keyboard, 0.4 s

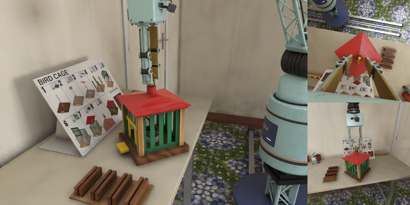R -13 205 771, 3 100 -1, -32 0 -95, 54. Base. Camera 475, 0 37 93, 100 1 0

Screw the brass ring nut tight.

> d1 f9 q11 j1
